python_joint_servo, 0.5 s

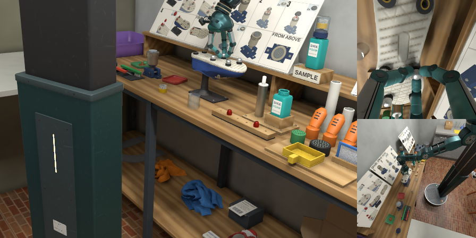R joints 8 55 29 16 -107 37, 616 -68 179, 14 -15 -98, 71 -68 21, 13, tips 0 -15 152, 13 7 152, -13 8 152. Torso joints 830. Base. Camera -752 -640 504, 81 44 -38, 50 -86 6
arm.servo_j([0.148, 0.968, 0.507, 0.286, -1.876, 0.649])
arm.gripper.move(0.013)
arm.move_thumb(0.000, -0.015, 0.152)
arm.move_index(0.013, 0.007, 0.152)
arm.move_middle(-0.013, 0.008, 0.152)
torso.move(0.830)
base.move(0.000, 0.000, 0.000)

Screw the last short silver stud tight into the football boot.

arm.servo_j([0.185, 0.811, 0.835, 0.523, -1.555, 1.743])
arm.gripper.move(0.001)
arm.move_thumb(0.000, -0.006, 0.148)
arm.move_index(0.001, 0.000, 0.145)
arm.move_middle(-0.001, 0.001, 0.145)
